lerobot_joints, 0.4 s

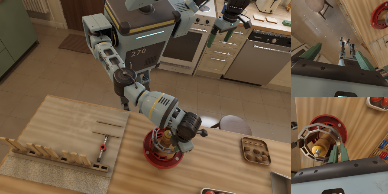R joints 103 7 -90 35 -89 90 -52, 639 -146 233, 0 0 -100, 98 -18 0, 9. L joints -2 142 39 108 142 -87 42, 351 251 495, 0 0 -100, 0 -100 0, 110. Torso joints 499. Base. Camera 799 -477 986, -49 36 -79, 50 86 9
{"right_j1.pos": 102.7, "right_j2.pos": 7.1, "right_j3.pos": -90.4, "right_j4.pos": 35.2, "right_j5.pos": -89.4, "right_j6.pos": 90.4, "right_j7.pos": -51.8, "right_grip.pos": 8, "left_j1.pos": -1.8, "left_j2.pos": 142.1, "left_j3.pos": 39.2, "left_j4.pos": 107.9, "left_j5.pos": 142.1, "left_j6.pos": -86.9, "left_j7.pos": 41.6, "left_grip.pos": 100, "t1.pos": 499.1, "forward.pos": 0.0, "left.pos": 0.0, "turn_left.pos": 0.0}

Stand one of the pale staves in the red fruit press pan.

{"right_j1.pos": 100.9, "right_j2.pos": 7.0, "right_j3.pos": -90.8, "right_j4.pos": 34.9, "right_j5.pos": -90.0, "right_j6.pos": 88.4, "right_j7.pos": -51.9, "right_grip.pos": 0, "left_j1.pos": -1.9, "left_j2.pos": 142.2, "left_j3.pos": 39.2, "left_j4.pos": 107.8, "left_j5.pos": 142.1, "left_j6.pos": -86.9, "left_j7.pos": 41.6, "left_grip.pos": 100, "t1.pos": 499.0, "forward.pos": 0.0, "left.pos": 0.0, "turn_left.pos": 0.0}
